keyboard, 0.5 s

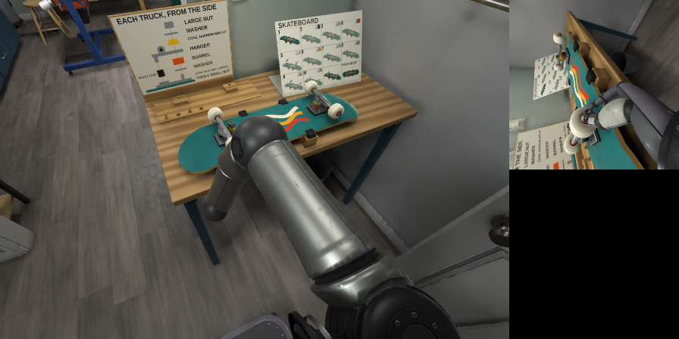R -47 535 483, -8 -35 93, 63 71 32, 2, tips 13 28 105, 13 49 106, 5 37 56, -8 35 50. Base. Head -25 52. Camera 636, 0 79 62, 100 0 0

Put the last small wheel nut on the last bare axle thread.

> a4 w6 x2 middle 0 1 -2 ring 0 0 -1
